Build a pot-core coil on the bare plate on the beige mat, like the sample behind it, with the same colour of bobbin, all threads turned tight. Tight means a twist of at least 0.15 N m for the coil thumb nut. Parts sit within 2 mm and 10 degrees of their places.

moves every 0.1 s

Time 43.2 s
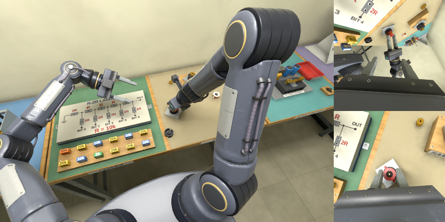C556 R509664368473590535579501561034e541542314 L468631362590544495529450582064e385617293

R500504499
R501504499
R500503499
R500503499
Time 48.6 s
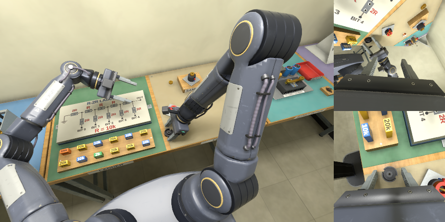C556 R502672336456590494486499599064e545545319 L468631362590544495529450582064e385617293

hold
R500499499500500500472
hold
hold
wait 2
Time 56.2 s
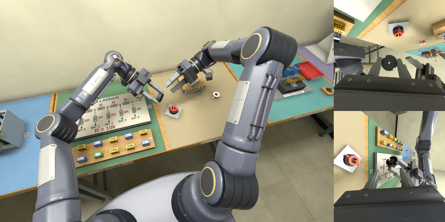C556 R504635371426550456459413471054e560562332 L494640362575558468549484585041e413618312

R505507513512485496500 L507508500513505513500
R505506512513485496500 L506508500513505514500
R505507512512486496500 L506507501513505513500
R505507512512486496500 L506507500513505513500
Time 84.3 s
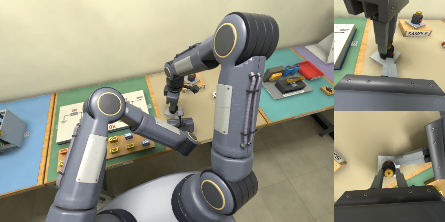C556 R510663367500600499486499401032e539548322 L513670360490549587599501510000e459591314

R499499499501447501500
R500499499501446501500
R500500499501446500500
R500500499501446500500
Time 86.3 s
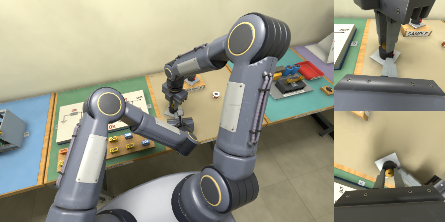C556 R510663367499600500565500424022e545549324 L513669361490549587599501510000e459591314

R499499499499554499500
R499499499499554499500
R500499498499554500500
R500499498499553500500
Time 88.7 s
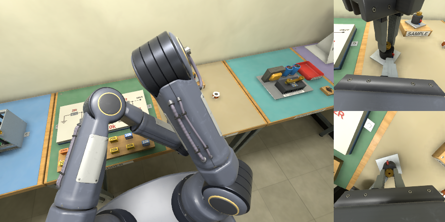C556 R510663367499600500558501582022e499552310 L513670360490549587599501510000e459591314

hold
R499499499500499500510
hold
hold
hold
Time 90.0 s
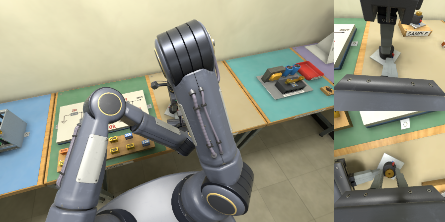C556 R510663367498600500475500597032e509548313 L513670360490549587599501510000e459591314

R500499499501446500500
R500499499500447501500
R500499499500447501500
R500499499501446500500
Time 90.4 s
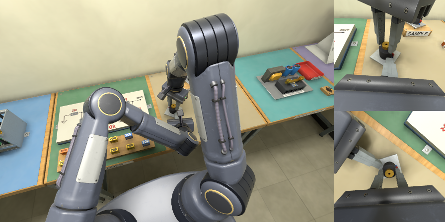C556 R510663367498600499414499551032e519546316 L513670360490549587599501510000e459591314

R499499499501447500500
R499499499500446500500
R500500499500447500500
R500500499501447501500
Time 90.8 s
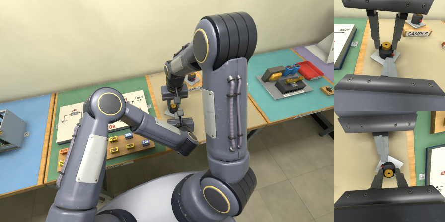C556 R509663367499600499401499485032e527546318 L513670360490549587599501510000e459591314

R500499499501446501500
R500499499500447500500
R499499499500447500500
R500500499501447500500
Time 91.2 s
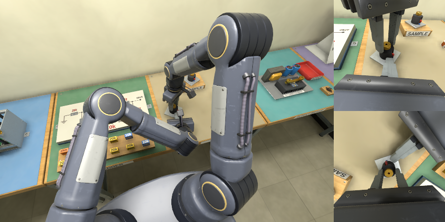C556 R509663367500600499449499414032e535547321 L513670360490549587599501510000e459591314

R500499499501446501500e513503505
R500499499500446501500
R499499500500447500500
R499500500501447500500
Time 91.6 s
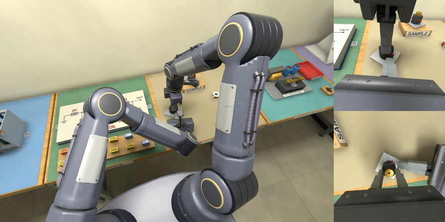C556 R509663367500600499525499403032e541548323 L513670360490549587599501510000e459591314

R499500499501446501500
R500499498501446501500
R500499499501446501500
R500499499501446500500
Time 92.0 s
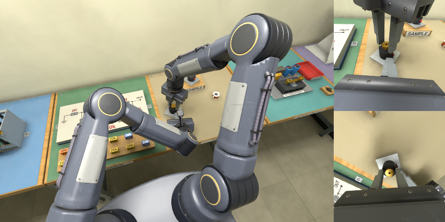C556 R509663367499600500581501441032e547550325 L513670360490549587599501510000e459591314

R500500499500455500500
R499500499500475500500
hold
hold
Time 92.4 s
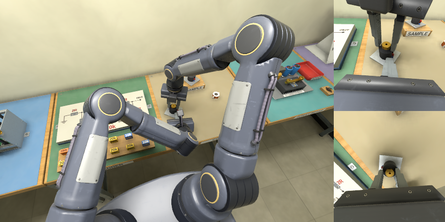C556 R509663367499600500598501479032e550552326 L513670360490549587599501510000e459591314

R500499499
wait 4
R500499500500500500478
hold
R500500499
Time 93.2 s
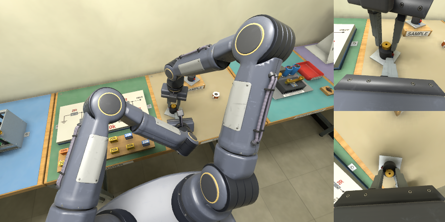C556 R510663368499600500598501479032e550552326 L513670360490549587599501510000e459591314

hold
hold
hold
R500499499500508500500
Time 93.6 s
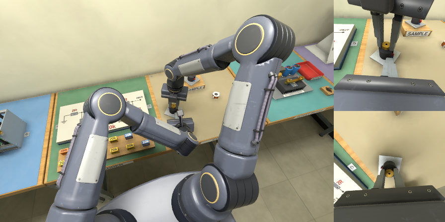C556 R510663367499600500598501479022e550552326 L513670360490549587599501510000e459591314

R500499499500528500500
R500499499500545499500
R500499499499553499500
R500499499499554499500
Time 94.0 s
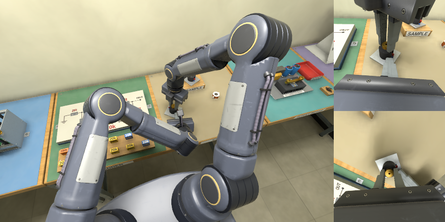C556 R510663367499600500571500430022e547550325 L513670360490549587599501510000e459591314

R500499499499553499500
R500499499499554499500e482495495
R500499499499554499500
R500499499499554499500
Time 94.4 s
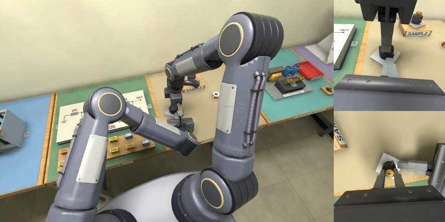C556 R510663367499600499502499400022e540548323 L513670360490549587599501510000e459591314

R500499499499554499500
R500499499499554499500
R500499499499554499500
R500499499499554500500
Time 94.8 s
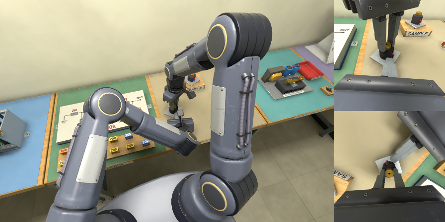C556 R510663367499600499431499428022e533547320 L513670360490549587599501510000e459591314

R500499499499554500500
R500499499499554500500
R500500499499554499500
R500500499499553499500e477501494
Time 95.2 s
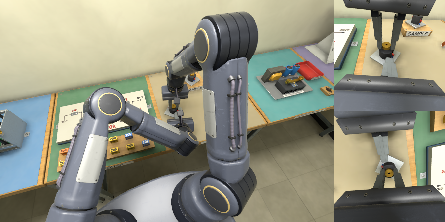C556 R510663367499600499400499498022e526546318 L513670360490549587599501510000e459591314

R500499499499554499500
R500499499500555499500
R500499499500554499500
R500499499499553499500
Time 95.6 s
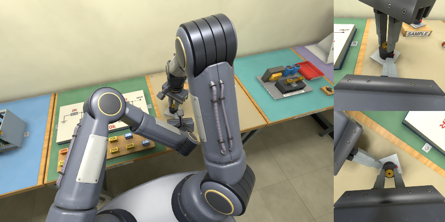C556 R510663367498600499428499569022e517546315 L513670360490549587599501510000e459591314

R500500499499554499500
R500500499499553499500
R500500499500553499500
R501500499499553499500
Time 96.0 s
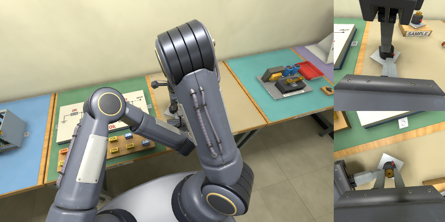C556 R510663367498600500489500599022e508548313 L513670360490549587599501510000e459591314

R501500499499553499500
R501500499499546499500
R500500499500526499500
hold
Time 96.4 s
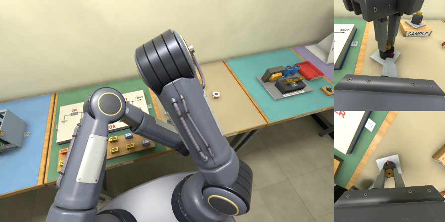C556 R510663367499600500556501583022e500551311 L513670360490549587599501510000e459591314

hold
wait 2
R500499499500500500510
hold
hold
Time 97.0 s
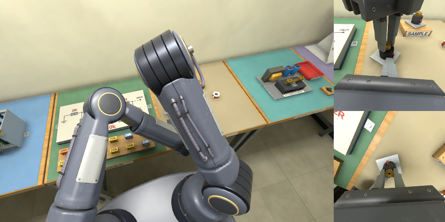C556 R510663367499600500557501582022e500551311 L513670360490549587599501510000e459591314

hold
R500500499500498500500
R500500499500482500500
R500499499500462500500
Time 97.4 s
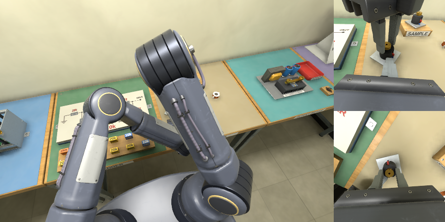C556 R510663367499600500554501584032e501551311 L513670360490549587599501510000e459591314

R500499499500450501500
R500499499500447501500e521493506
R500499500501447501500
R500499499501447500500
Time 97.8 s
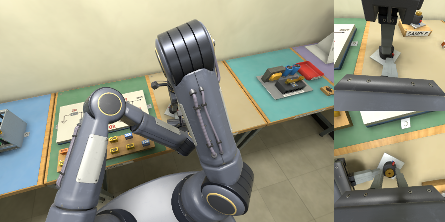C556 R510663367498600499475500597032e510548314 L513670360490549587599501510000e459591314

R500499499501446500500
R500499499500447500500
R500499499500447501500
R500499499500447501500
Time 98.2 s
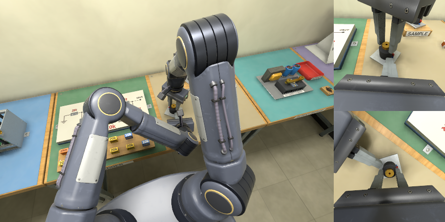C556 R510663367499600499419500559032e520546316 L513670360490549587599501510000e459591314

R500500499501447500500
R499500499501446500500
R499499499500446501500
R500499499500446501500
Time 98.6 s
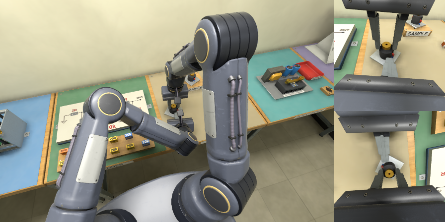C556 R510663367499600498403499475032e528546319 L513670360490549587599501510000e459591314

R500499499501447500500
R500499499501446500500
R500499499500445501500
R500500499500446501500
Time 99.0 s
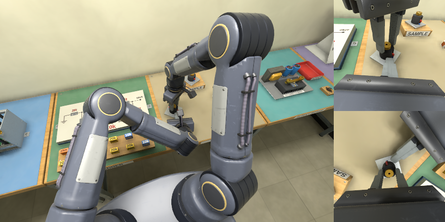C556 R510663367499600499450498414032e536547321 L513670360490549587599501510000e459591314

R500500500501447500500
R499499499501447500500e511503504
R499499499501446501500
R500499499501446501500
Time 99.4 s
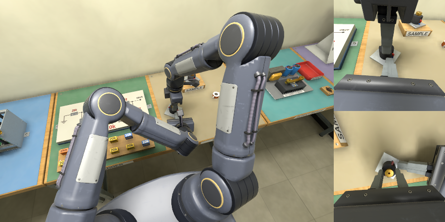C556 R510663367499600499525499403032e542548323 L513670360490549587599501510000e459591314

R500500499501447500500
R499500499500446500500
R499500499500447500500
R500499499501448501500
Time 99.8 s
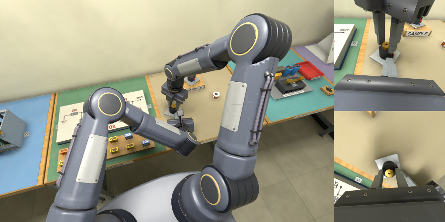C556 R510663367500600499581500441032e548551325 L513670360490549587599501510000e459591314

R500499499501464501500
R500499499500485500500
hold
hold
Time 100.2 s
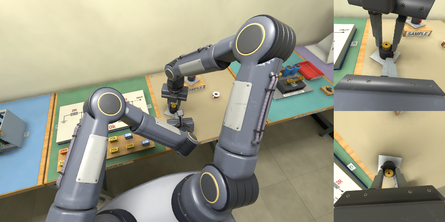C556 R510663367499600500598500480032e551552326 L513670360490549587599501510000e459591314

R499500499500501500478
hold
hold
hold
R500499499
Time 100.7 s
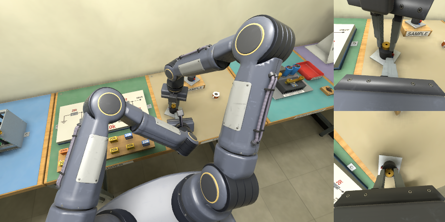C556 R510663367499600499598500479022e551552326 L513670360490549587599501510000e459591314

hold
R500499499500501500500
R500499499500517500500
R499499499500538500500
R499499499500551499500
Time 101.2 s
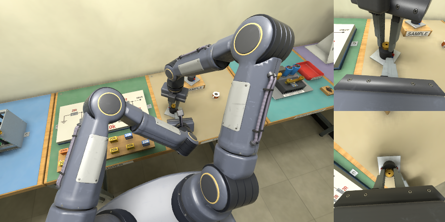C556 R510663367499600500589501455022e549551325 L513670360490549587599501510000e459591314

R500499499500554499500
R500499499499554499500e483494495
R500499499499554499500
R500499499499553499500
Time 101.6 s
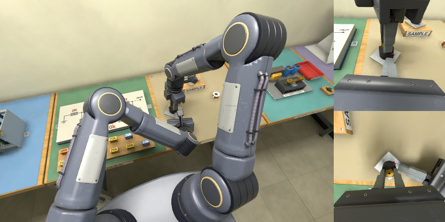C556 R510663367499600499532500405022e542549323 L513670360490549587599501510000e459591314

R500499499499554499500
R500499498499553499500
R500499498499553499500
R500499498499553499500
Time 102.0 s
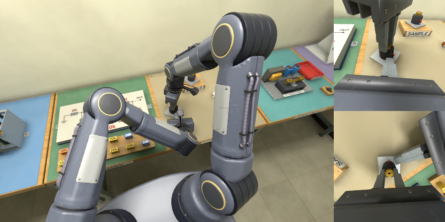C556 R510663367499600499455499411022e536547321 L513670360490549587599501510000e459591314

R500499498499553500500
R499499498499553500500
R499499498499553500500
R499499498499553500500
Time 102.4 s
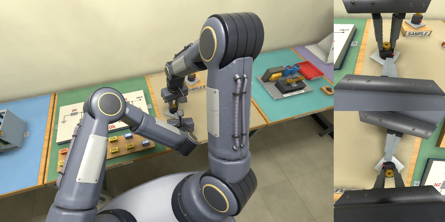C556 R510663367499600499405499468022e529546319 L513670360490549587599501510000e459591314

R499499498499553500500e478500494
R499499498499554500500
R499499498499553500500
R499499498499553500500
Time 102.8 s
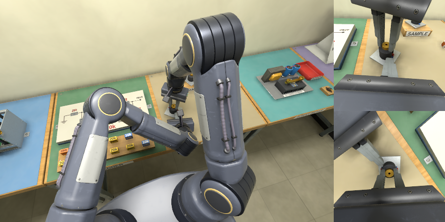C556 R510663367499600500410499544022e520546316 L513670360490549587599501510000e459591314

R499499498499554500500
R499499498499553499500
R499499499499554499500
R499499499499553500500
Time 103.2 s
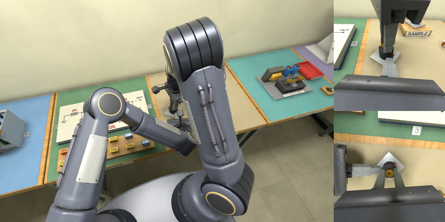C556 R510663367499600499467500594022e511548314 L513670360490549587599501510000e459591314

R499499499499553500500
R499499499499546499500
R499499499500536499500
R499499499500530500500
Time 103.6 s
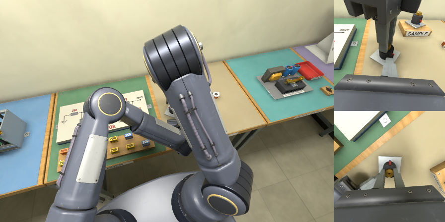C556 R510663367499600500532501595022e503550312 L513670360490549587599501510000e459591314

R500499499500528500500
R500499499500519500500
R500499499500508500500
hold
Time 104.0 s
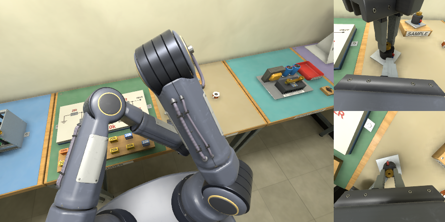C556 R510663367499600500557501582022e500551311 L513670360490549587599501510000e459591314

hold
R499499498500500500528 L499503498499500500530
L499500499
L500499500500500500500
L500499499500500500500
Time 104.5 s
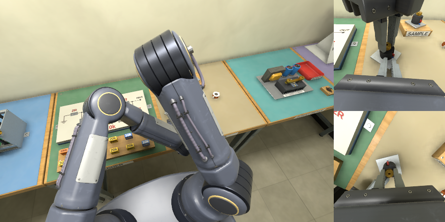C556 R510663367499600500557501582024e500551310 L513669360490549587599501510018e459590314

hold
R500498498
R502491497
R506482495 L499498498
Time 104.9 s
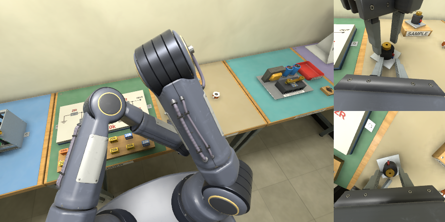C556 R510662367499600500557501582050e500550309 L513670360490549587599501510030e459590314

R515474489 L499491494
R523469482 L498483488
R530467476e520478474 L495473480
R534469473 L490466474
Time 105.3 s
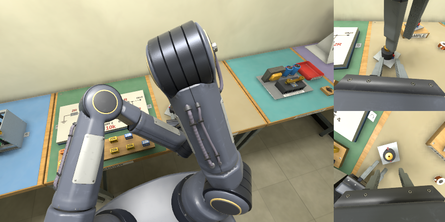C556 R519650360498600500557501582050e507542300 L512663356491549587599501510030e457585313

R534473473 L484461470
R530479476 L482461469
R523485482 L481463471
R515490488 L482468474
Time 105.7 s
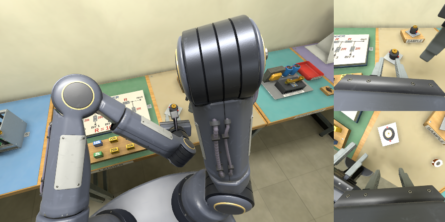C556 R531641351498600500557501582050e517535290 L505647344491549587600501510030e450572308

R508495494 L485475480
R502498497 L491484487
L496493493
hold
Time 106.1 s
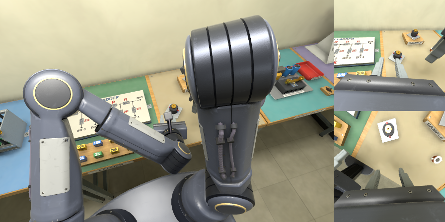C556 R533640350498600500557501582050e518534288 L501640338491549587599501510030e445565304

hold
hold
hold
hold
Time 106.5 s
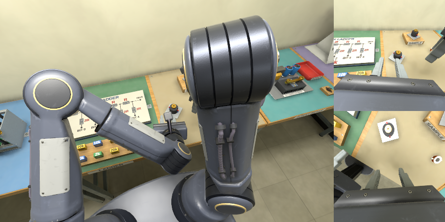C556 R533640350499600500557501582050e518534288 L501640338490549587599501510030e446566304

hold
hold
hold
hold
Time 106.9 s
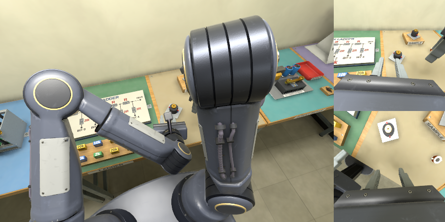C556 R533640350499600500557501582050e518534288 L501640338490549587599501510030e446566304

done
